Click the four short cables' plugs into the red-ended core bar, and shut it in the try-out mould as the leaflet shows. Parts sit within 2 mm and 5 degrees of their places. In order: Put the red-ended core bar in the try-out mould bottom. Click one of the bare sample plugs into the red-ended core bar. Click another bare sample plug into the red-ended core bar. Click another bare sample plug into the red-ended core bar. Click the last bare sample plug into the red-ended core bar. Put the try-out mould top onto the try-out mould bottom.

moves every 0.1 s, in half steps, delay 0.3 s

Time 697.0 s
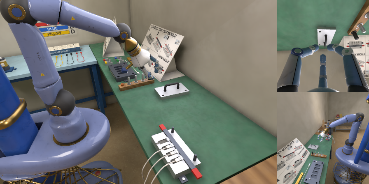C533 R511594432548585524508469595028t500478647i519511647m481511647e410515388

hold
R498502508496494500500
R495502518492486498500
R491502532489472496500
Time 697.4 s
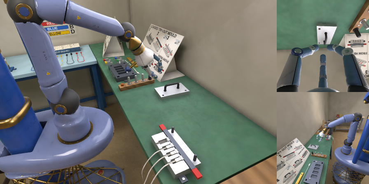C533 R514594433548585524508469595028t500478647i519511647m481511647e413515389

R486504545484462496500
R481506558478452495500
R479508566474444493500
R480508569474440493500
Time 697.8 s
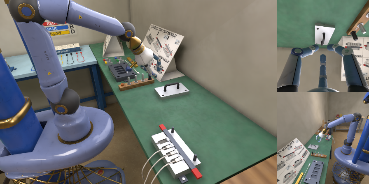C533 R513595438546585525492476597028t500478647i519511647m481511647e415515389

R480508569477440492500
R480508569480440491500
R478508568480440491500
R478508568481440489500
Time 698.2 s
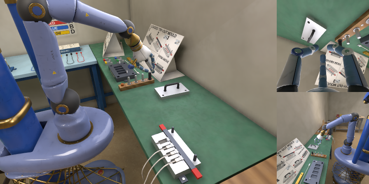C533 R509596450540588526457493590028t500478647i519511647m481511647e420515390

R478508568483440490500
R480508569483440490500
R478510572483440490500
R476514576480442496500
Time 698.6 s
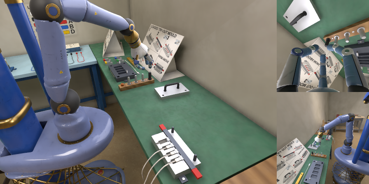C533 R503598467533590529418512557028t500478647i519511647m481511647e430516394

R476518580477446501500
R476524589471448507500
R474530596466452511500
R475536594466456516500
